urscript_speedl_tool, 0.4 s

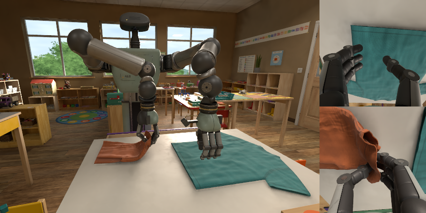R -52 314 647, 0 100 -1, 99 0 12, 2, tips 0 -6 142, 23 4 144, 0 13 147, -23 4 144. L 164 286 515, 0 100 1, -18 -1 98, 43, tips 0 31 145, 23 -30 146, 0 -29 147, -23 -29 147. Base. Camera 1167, 0 23 97, 100 0 0

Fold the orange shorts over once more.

speedl(in_tool([0.004, -0.068, -0.052, -0.09, 0.00, 0.00]), a=5) # right
rq_move(255) # right
set_thumb([0.000, 0.000, 0.000]) # right
set_index([0.000, 0.000, 0.000]) # right
set_middle([0.000, 0.000, 0.000]) # right
set_ring([0.000, 0.000, 0.000]) # right
speedl(in_tool([0.000, 0.000, 0.000, 0.00, 0.00, 0.00]), a=5) # left
rq_move(167) # left
set_thumb([0.000, 0.000, 0.000]) # left
set_index([0.000, 0.000, 0.000]) # left
set_middle([0.000, 0.000, 0.000]) # left
set_ring([0.000, 0.000, 0.000]) # left
set_base([0.000, 0.000, 0.000])
